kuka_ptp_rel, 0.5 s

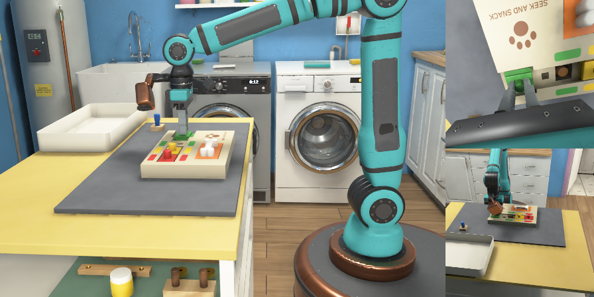R joints -4 -1 109 0 72 5, 630 35 61, 0 0 -100, 2 100 0, 18. Camera 434 1238 385, 7 -95 -30, -100 -6 -3

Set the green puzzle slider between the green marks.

PTP_REL {A1 -5.27, A2 0.81, A3 -0.85, A4 -0.01, A5 0.06, A6 5.28}
GRIP(0.1)
